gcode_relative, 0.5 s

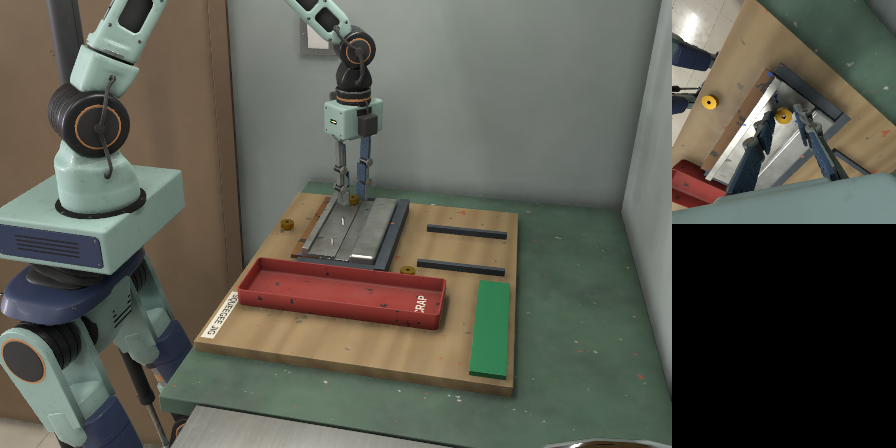R 405 271 78, 0 0 -100, 59 81 1, 34. Base. Camera 715 -981 644, -24 86 -44, 96 26 0

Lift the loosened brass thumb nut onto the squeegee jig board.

G91 G1 X-0.4 Y-0.6 Z0.5 A0.0 B0.3 C-64.3 S34.2
